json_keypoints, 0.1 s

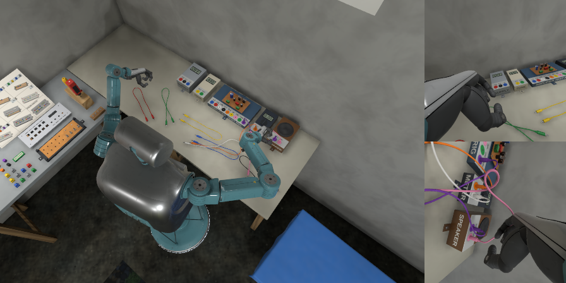R 555 -416 161, 24 -77 -59, 94 34 -5, 9, tips 18 29 107, 18 64 108, 6 43 74. L 523 356 265, -1 -50 -87, -100 2 0, 9, tips 17 -30 106, 18 -64 108, 6 -43 74. Base. Camera -187 -461 1527, 38 22 -90, 45 -89 -3
{"right": {"points": [526.1, -323.9, 231.3, 541.7, -421.4, 161.5, 569.3, -411.4, 159.9], "thumb": [17.7, 29.5, 106.8], "index": [17.8, 64.3, 107.5], "middle": [6.0, 43.5, 73.9]}, "left": {"points": [524.5, 415.4, 369.1, 508.7, 356.0, 265.1, 537.8, 355.3, 265.1], "thumb": [17.4, -29.6, 106.0], "index": [17.6, -64.2, 107.5], "middle": [6.4, -43.2, 73.7]}, "base": [0.0, 0.0, 0.000]}

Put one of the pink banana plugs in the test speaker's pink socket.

{"right": {"points": [501.5, -321.9, 237.9, 514.6, -412.9, 159.4, 540.3, -398.7, 153.0], "thumb": [17.6, 29.4, 106.8], "index": [17.7, 64.5, 107.5], "middle": [6.0, 43.7, 74.3]}, "left": {"points": [524.5, 415.1, 369.3, 508.6, 355.8, 265.2, 537.8, 355.1, 265.3], "thumb": [17.4, -29.4, 106.0], "index": [17.5, -63.9, 107.5], "middle": [6.3, -43.3, 73.9]}, "base": [0.0, -0.2, 0.000]}
